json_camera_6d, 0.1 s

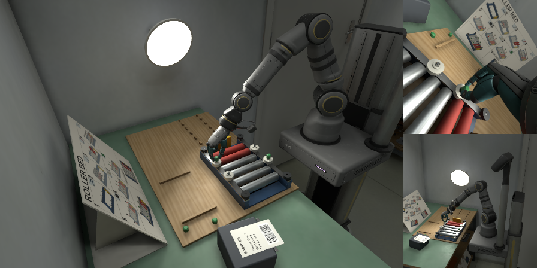R 54 83 885, 4 83 56, -88 29 -37, 4, tips 13 27 104, 14 51 105, 6 37 53. Base. Camera 647, -4 -83 -55
{"arm": {"position": [0.054, 0.083, 0.885], "rotation": [0.469, 0.479, -0.742, -0.882, 0.291, -0.370], "gripper": 0.004, "thumb": [0.013, 0.027, 0.104], "index": [0.014, 0.051, 0.105], "middle": [0.006, 0.037, 0.053]}, "base": [0.000, 0.000, 0.000]}

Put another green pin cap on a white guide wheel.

{"arm": {"position": [0.054, 0.082, 0.885], "rotation": [0.469, 0.479, -0.742, -0.882, 0.291, -0.370], "gripper": 0.006, "thumb": [0.013, 0.027, 0.104], "index": [0.013, 0.052, 0.105], "middle": [0.006, 0.037, 0.054]}, "base": [0.000, 0.000, 0.000]}
